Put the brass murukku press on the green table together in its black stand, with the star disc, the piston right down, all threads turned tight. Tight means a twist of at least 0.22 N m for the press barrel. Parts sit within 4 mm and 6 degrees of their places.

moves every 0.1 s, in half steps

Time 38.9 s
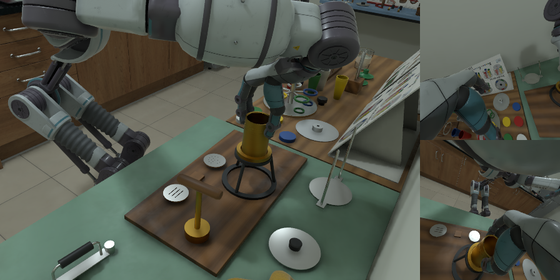C533 R531593412499600499453500588051t521522653i534593654m509594654e441531396 L543553488500600500403500525119t522514652i530370654m506370654e533522607

R500506497501576499500
R500506497501578499500
R499506496501578499500
R499508496500576497500
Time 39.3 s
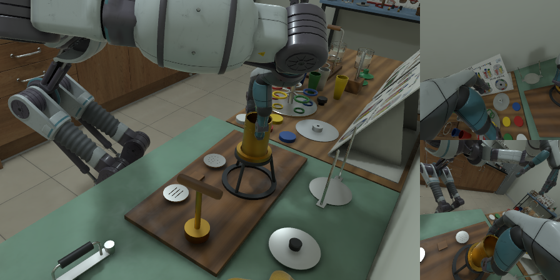C533 R531593412499600500507500600051t521522653i534593654m508594654e426533390 L543553488500600500403500525119t522514652i530370654m506370654e533522607

R499508496500576497500
R499508496501578499500
R500508494500578500500
R500508494499578499500
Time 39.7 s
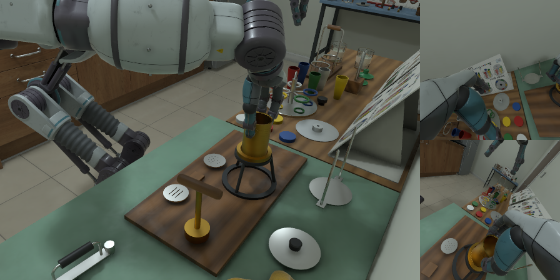C533 R531593412499600500559501580051t521522653i534593654m508594654e409535386 L543553488500600500403500525119t522514652i530370654m506370654e533522607

R499510496499576499500
R497510494499574499500
R497510494499576499500
R499510496499578499500
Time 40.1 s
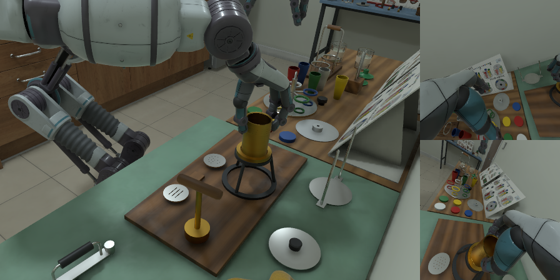C533 R531593413500600500593500537051t522522653i534594654m509594654e397535386 L543553488500600500403500525119t522514652i530370654m506370654e533522607

R497510497499578501500
R499512496499576501500
R499512496497574500500
R497512497499576501500
